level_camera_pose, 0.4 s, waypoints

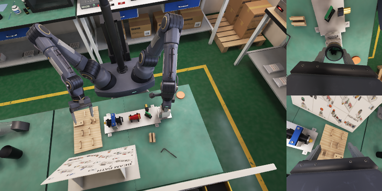R -407 874 359, 0 84 -55, -78 -34 -52, 90. L 85 925 446, 0 100 0, 6 0 100, 53. Base. Camera 1049, -5 87 49, 100 6 0
R398719340500584445422466448090 L521731361500600500506500600053 B500500500

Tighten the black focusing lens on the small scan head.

L521732362500600500580500560068
